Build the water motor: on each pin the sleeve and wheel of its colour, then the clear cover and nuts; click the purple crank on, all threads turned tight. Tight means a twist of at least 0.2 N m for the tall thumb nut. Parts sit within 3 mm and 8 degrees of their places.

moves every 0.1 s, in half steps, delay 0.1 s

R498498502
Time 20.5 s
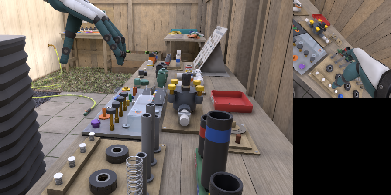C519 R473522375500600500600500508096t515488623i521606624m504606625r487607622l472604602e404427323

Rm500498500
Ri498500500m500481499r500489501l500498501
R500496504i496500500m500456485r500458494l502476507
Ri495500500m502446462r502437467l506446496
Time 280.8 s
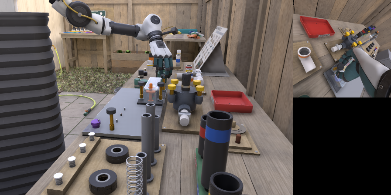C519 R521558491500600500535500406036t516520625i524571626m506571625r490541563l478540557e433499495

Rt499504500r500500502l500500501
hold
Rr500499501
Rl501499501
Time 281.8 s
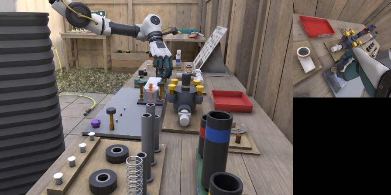C519 R520559490500600500535500406026t515526625i524567626m506568625r490540566l479539560e433500495

Rt500503500i500494500m500495500
Rt500500499i500494500m500495500
Rt500503499i500498499m500499499
Rt500509498i499497499m500498499r500500499l500500499
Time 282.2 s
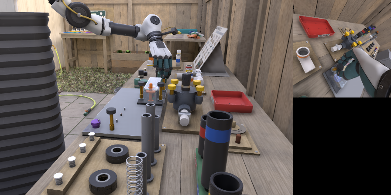C519 R520559490500600500535500406021t515527625i524562626m506563626r490540566l479539560e433500494

Rt501515497i499495498m500496498r500500497l500500497
Rt501517496i498492498m500494498l501500497
Rr500500497l501501497
Ri498491497m499493497r500500497l501501497
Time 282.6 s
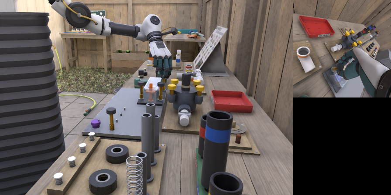C519 R520559490500600500535500406018t516530625i524563626m507564625r490540563l479539557e433500495

Rr500500497
Rr500500497l500500498
hold
Rr500501497l500500498
hold
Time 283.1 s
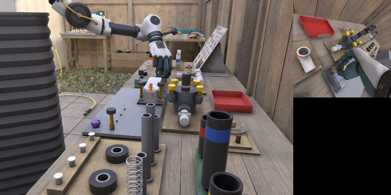C519 R520559490500600500535500406018t515530625i524563626m506563625r490540559l479540553e433500495

hold
R498496501500498500500t501508498i499496499m500497499
R498496501500490500500t500501500i500500501m500499500r500499501l500500501
R496498501500462500500t500498500i500502500m500502500
R496498501500432500500t500496500i500504500m500504500
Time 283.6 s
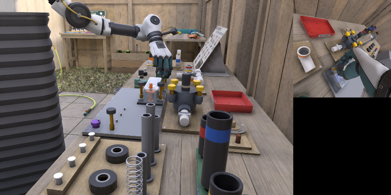C519 R520559490500600500538500407020t515529625i524563626m506564625r490540558l479540552e432500494

R496498501500408500500t500493500i500508499m500508500r500500502l500500502
R498496501500398500500t500495499l501499502
R496496501499410498500i500503500m500502500r500501504l501498503
R496494501499432498500t500505500i500497500m501498500r500501506l500500505
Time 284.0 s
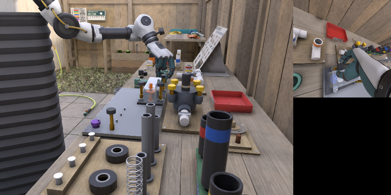C519 R520559490499600500580501441033t515523625i524571625m506571625r490540560l478539554e422511486

R497496503499460498500i500495500m501495500
Rt500505500i500494500m500495500
Rt500505500i500494500m500495500
Rt500505500i500494500m500495500
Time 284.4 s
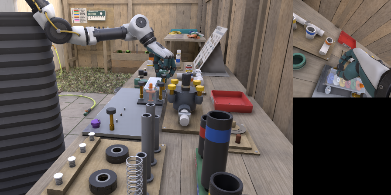C519 R520559490500600500595500469024t515527625i524566626m506567625r490541566l478539559e418514481

Rt499500500i500494500m500495500
Rt500508497i499495498m500496498
Rt502520493i498491496m499491496r500500497l501500498
Rt503531487i497486494m499487493
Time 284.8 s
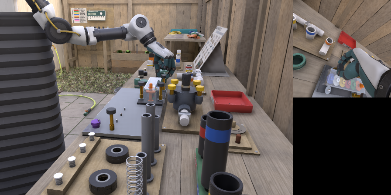C519 R520559490500600500595500469020t515528625i524562626m506564626r490541566l478539559e418514481

R496496501500520500500t503530488r500500497l501500497
R496496501500550500500t502520493i499490497m500491496r500500497
R496494501500570500500t503522492i499489496m500489495l500500498
R496496501500578500500t506525491i498487496m500487495r500500497l500500498
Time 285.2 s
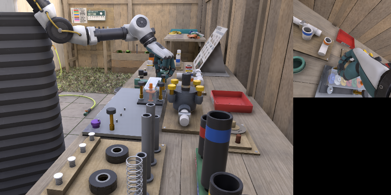C519 R520559490500600500590500456017t513531624i524562625m506565625r490541562l479539556e419513484

R496496501500578500500t508527489i497486495m499484493l500501498
R496494501498580501500t511528489m498483493r500500497l500501498
R496494501499578503500t514528489l500501498
R497494499501574502500t517527489m499482492r499501498l500501498
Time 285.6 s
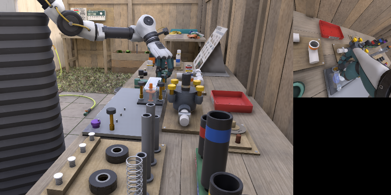C519 R521559491501600500557500418015t506533623i525559625m506566625r491541559l479540554e427506492

R496494499501560502500
R493494498498536501500t518527489i497490496r500501499l500501499
hold
Rt520527489m499480491r500501499
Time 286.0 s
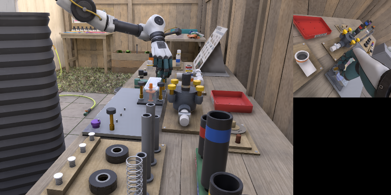C519 R521559491500600500522500403014t507533623i525558624m506567626r490541557l478542552e438494497

hold
Rt517522492i497492497m499484493
R490494497501500502500t506509498i498497499m499493498
R492494494501496502500t499499500i500501500m499501500r500499500
R491496493501472502500t499497500i500503500m499503500
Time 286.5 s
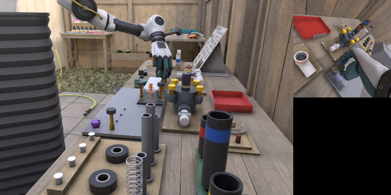C519 R521559491500600500522500402015t508532623i525558625m507567626r490542556l478542551e438494497

R490496495500444500500t500496500i500504500m500505500
R492498496500424500500t504493500i500510500m500506500r500499504l500500502
R496496499500416500500t507493501i499510500m500501500l500498505
R498496501500412500500t506496501i498508500m500498499r500501505l500499503
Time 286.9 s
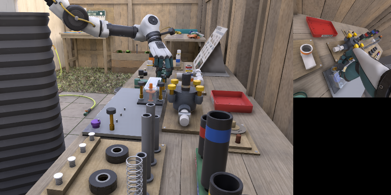C519 R520559490500600500550500414027t508527623i526565625m507572626r490541557l478542552e429504493

R499496503500412500500i499502501r500500505l501498504
R499498503500424500500t502501500r500499504
R498496501501440497500t501503500i500498500m500498500r500499504l501499504
R496496501501464497500t501505500i500494499m500496500
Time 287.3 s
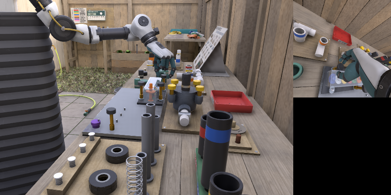C519 R520559490499600500589501454033t514523624i524572626m507571625r490540564l479539557e420513484

Rm500496500
Rt500504500i500495500m500495500
Rt500503500i500497500m500495500
Rt500499500i500496500m500495500
